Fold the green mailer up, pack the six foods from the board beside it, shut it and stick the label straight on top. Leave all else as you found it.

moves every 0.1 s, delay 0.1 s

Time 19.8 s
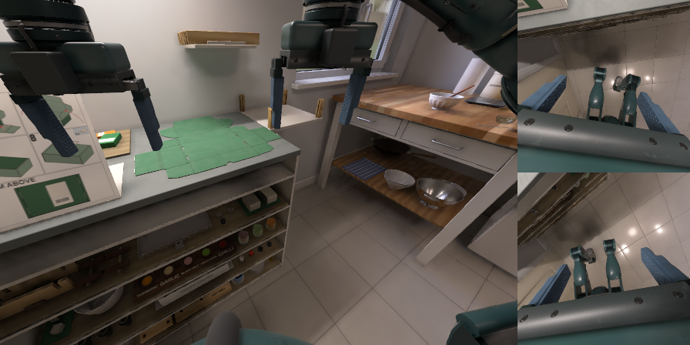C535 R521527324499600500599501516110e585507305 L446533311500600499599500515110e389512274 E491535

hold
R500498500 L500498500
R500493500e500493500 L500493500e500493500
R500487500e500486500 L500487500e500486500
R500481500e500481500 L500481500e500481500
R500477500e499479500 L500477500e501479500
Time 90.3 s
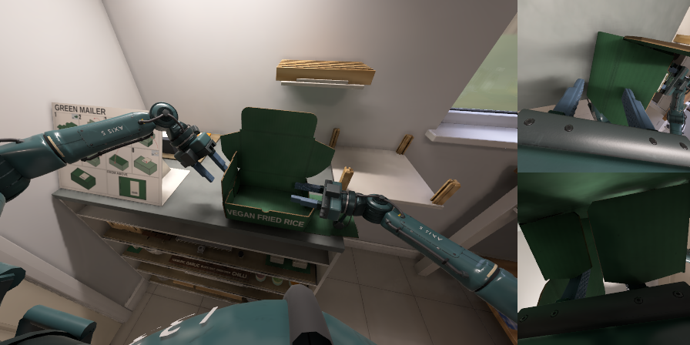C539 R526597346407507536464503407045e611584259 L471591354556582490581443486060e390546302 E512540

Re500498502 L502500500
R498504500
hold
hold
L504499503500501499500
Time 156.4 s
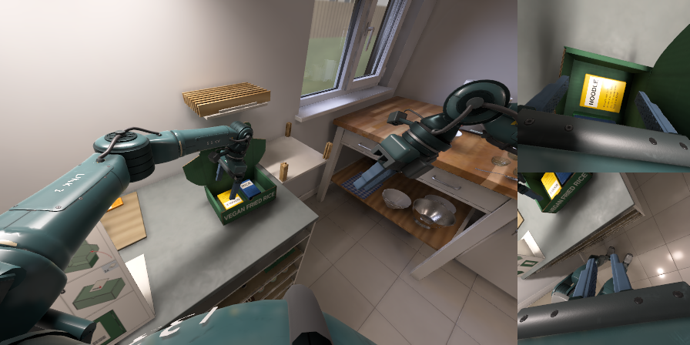C539 R559573326459591510589537528022e624540261 L468615364469593480445499583103e434550323 E512540

L462476468505497494500
L458478472506497493500
L455480476506497493500
L452482480506498493500
L450488487506498494500
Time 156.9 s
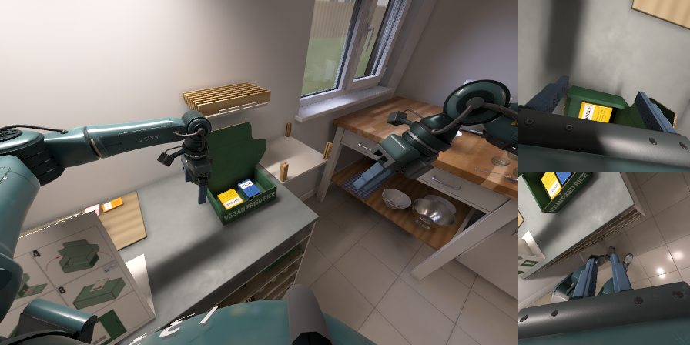C539 R559573326459591510589537528022e624540261 L446602349480597490441496581103e400543311 E512540

L446495495505498495500e459495461
L445501503504498496500
L445506508503499497500
L445509511503499497500
L446509512503499497500
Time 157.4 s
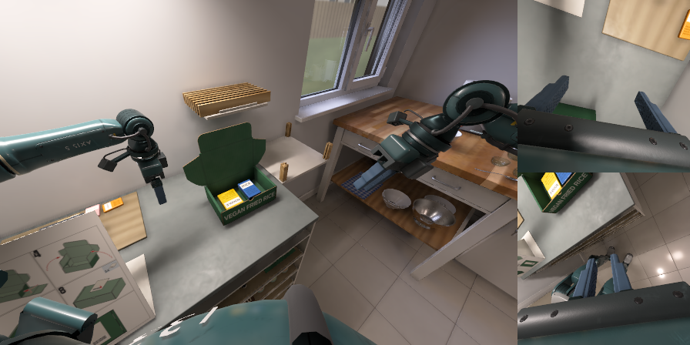C539 R559573326459591510589537528022e624540261 L417601349489599498438494579103e380542291 E512540

L446509512503499497500
L446509512503499498500
L445509512503498498500
L446509512503499497500
L446509512504499497500
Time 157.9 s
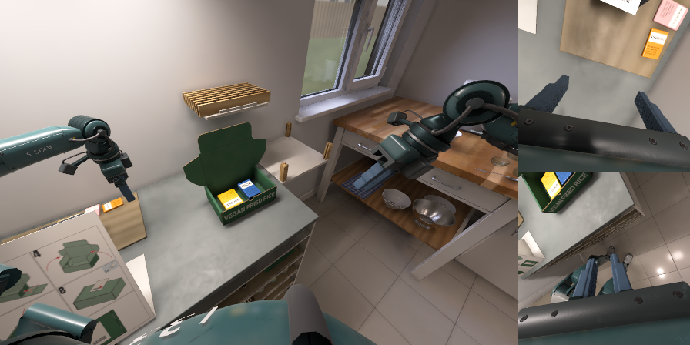C539 R559573326459591510589537528022e624540261 L388606356494600503436494577103e375543281 E512540

L446509512504499498500
L445509512503499498500
L446509512503499497500
L458507509503499498500e507500514
L480503505e505498508
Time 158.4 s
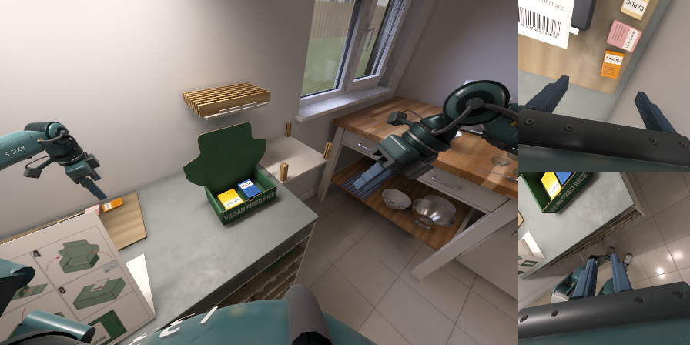C539 R559573326459591510589537528022e624540261 L359611362500600509434493575103e376545284 E512540

hold
hold
hold
hold
hold
hold
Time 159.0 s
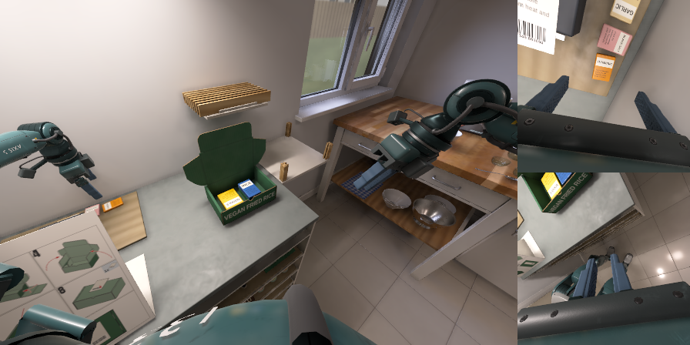C539 R559573326459591510589537528022e624540261 L356611363500600510434492575103e377544286 E512540

L500501501
hold
hold
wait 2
L501500500e500497499
Le500493500
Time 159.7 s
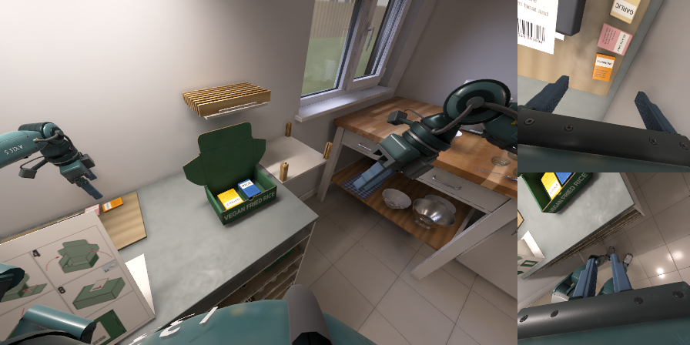C539 R559573326459591510589537528022e624540261 L356612363500600510434492575103e377545286 E512540

Le500491501
hold
L500501500
hold
hold
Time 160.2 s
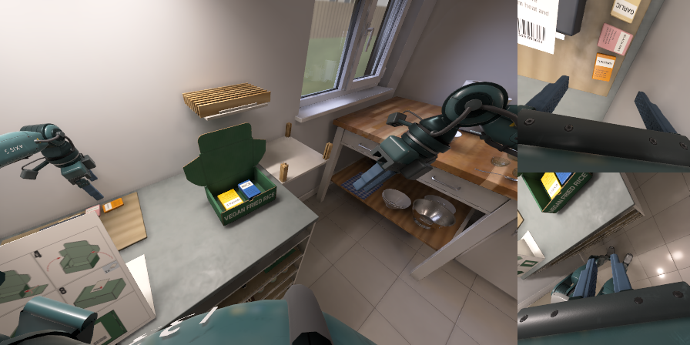C539 R559574326459591510589537528022e624540261 L356612363499600510434492575103e378543287 E512540

L501500500
hold
Le507473509
Le508469510
Le508470509
hold
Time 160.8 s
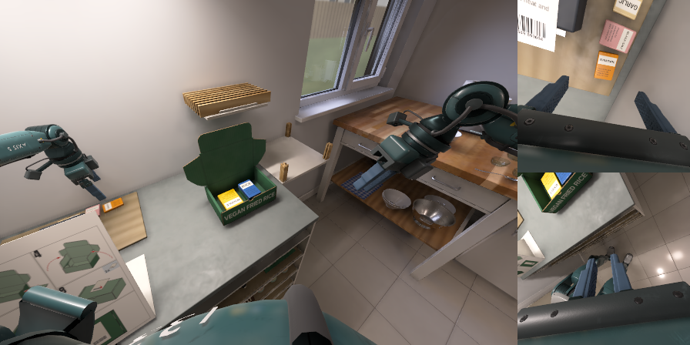C539 R559574326459591510589537528022e625540261 L358613364500600510435493576103e379539289 E512540

hold
hold
hold
hold
L500501499500500500460
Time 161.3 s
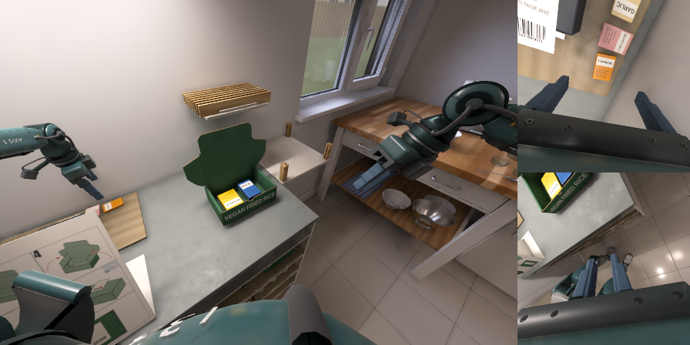C539 R559574326459591510589537528022e624540261 L356612363499599510434492575103e380534290 E512540

L500501499500500500460
L500500500500500500460
hold
hold
hold
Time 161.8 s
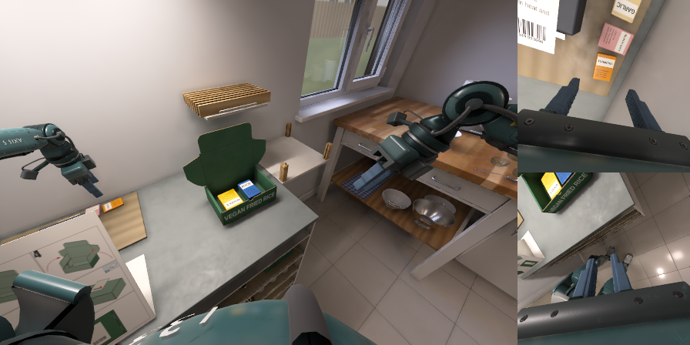C539 R559574326459591510589537528022e624540261 L356612363499599510434492575068e380534290 E512540

hold
hold
L500504500
L499517500
L499530501e503518507
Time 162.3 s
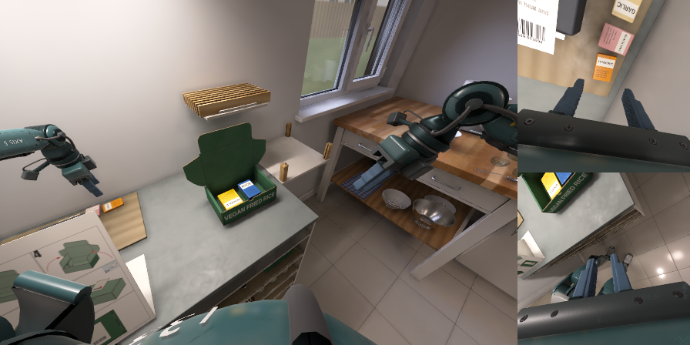C539 R559574326459591510589537528022e624540261 L356613363499599510434492575060e380534290 E512540

L499536502e504524509
Re501501500 L499536502e506525509
L500534503e508526509
L500531503e510523511
L500526502
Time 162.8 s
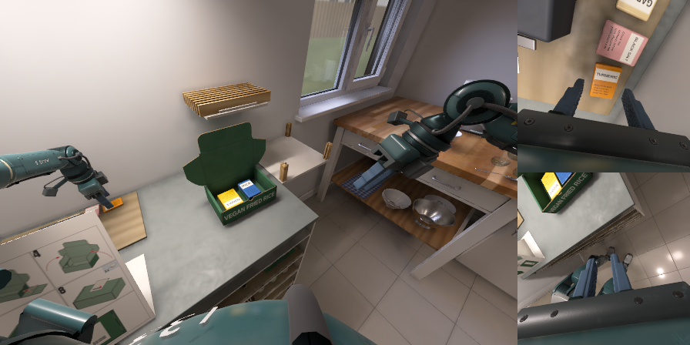C539 R559573326459591510589537528022e624540261 L356632364500600510434492575060e383546295 E512540

L499518502
L499509501
hold
L500505501
hold
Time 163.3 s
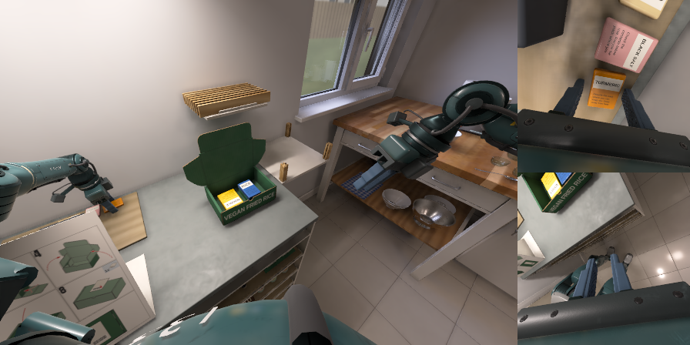C539 R559573326459591510589537528022e624540261 L356638365500600510434493575060e387552298 E512540

L500505501500500500480
hold
L499504502
L498504503502500501500
hold
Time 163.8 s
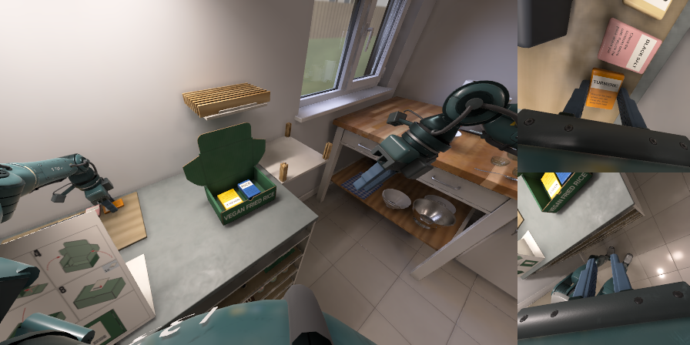C539 R559573326459591510589537528022e624540261 L356638364501600508434494575044e387552299 E512540

hold
L497503504502500501494
hold
hold
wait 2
L498491503
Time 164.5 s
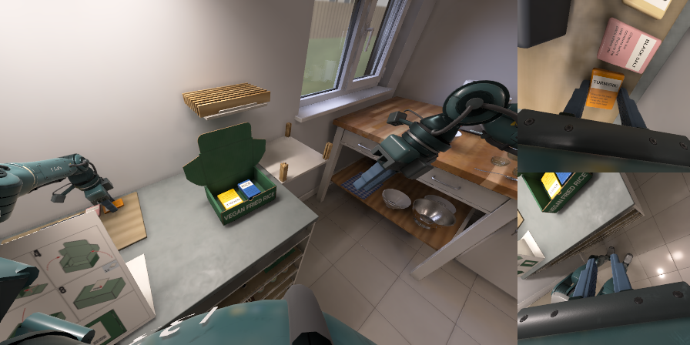C539 R559573326459591510589537528022e624540261 L356638364501600509434494575044e387552299 E512540

L498477503
L499459500
L501447498
L508445497
L518451495499500500500
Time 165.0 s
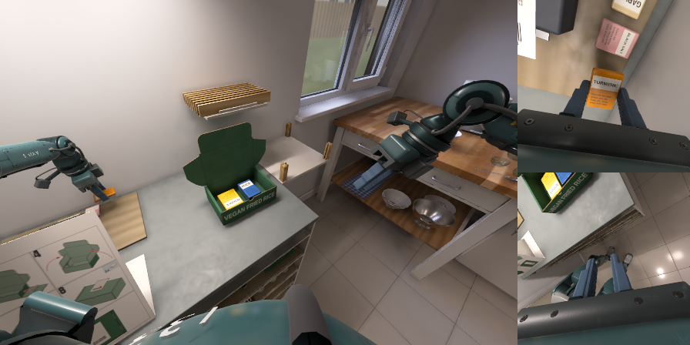C539 R559573326459591510589537528022e624540261 L356619365500599511434492575044e381542292 E512540

L534466492499501500500
L549481488
L556490487499501499500
L557492486498501499500
L557492486498501499500
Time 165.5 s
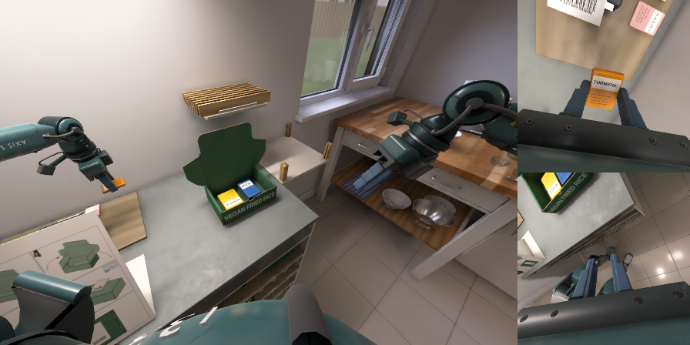C539 R559573326459591510589537528022e624540261 L379605359500600510435492576044e374537280 E512540

L557492486499502499500
L557492486
L557492486499501499500
L557492487498501499500
L557493487498502499500
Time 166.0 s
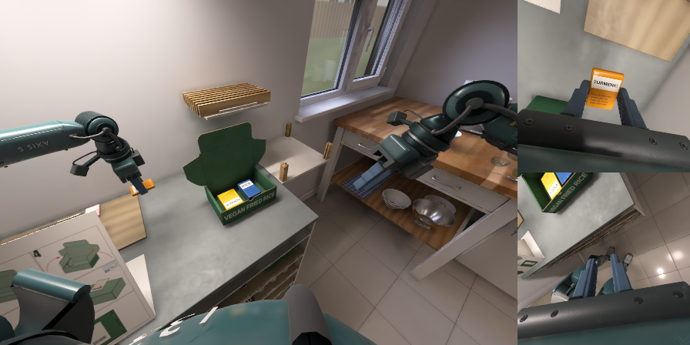C539 R559573326459591510589537528022e624540261 L409600352500600508437494577044e374536280 E512540

L557494488e513488521
L557496491499502499500e517485525
L556501501499502498500
L554508511499502498500
L550515521499502499500
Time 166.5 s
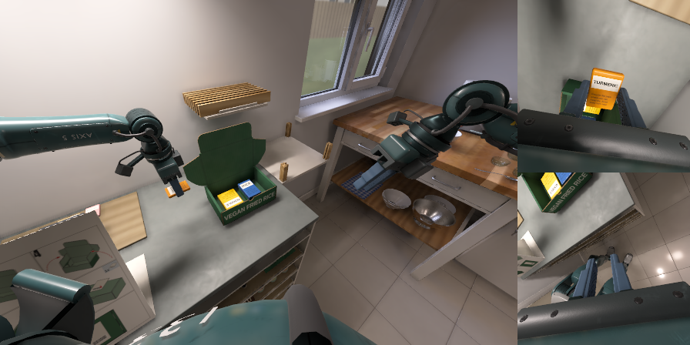C539 R559573326459591510589536528022e624540261 L440599349502600506439496579044e382530293 E512540

L546519529499503499500
L543522533499503499500
L541524534499503499500
L537530532
L531536527500502499500
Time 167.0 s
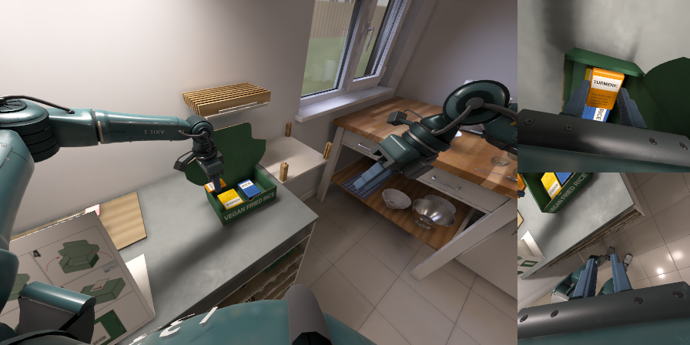C539 R559573326460591510589536528022e624540261 L464611364503600503443500582044e405532313 E512540

L519545517e529524514
L506549508e518523507
L499541503
L498528501
L498514500
